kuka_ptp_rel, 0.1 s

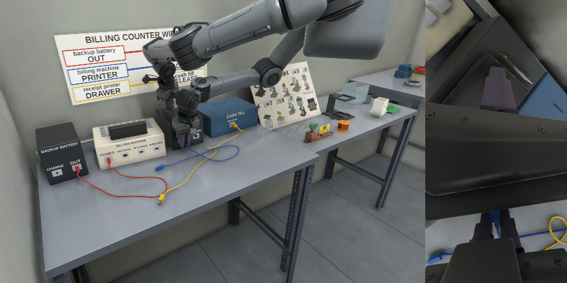R joints 31 -4 -47 63 -36 -85 118, 507 24 46, 22 -18 -96, -62 -78 0, 16. L joints 67 3 -77 49 -59 -13 -60, 615 -70 156, 18 -39 -90, -11 -92 37, 0. Torso joints 588. Base. Camera 43 886 560, 32 -82 -46, -93 -36 -1

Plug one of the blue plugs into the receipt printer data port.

R: PTP_REL {A1 0.22, A2 0.28, A3 -0.07, A4 0.10, A5 0.17, A6 0.15, A7 0.01}
R: GRIP(0.0)
L: PTP_REL {A1 -0.27, A2 0.10, A3 -0.07, A4 0.10, A5 0.24, A6 -0.14, A7 0.11}
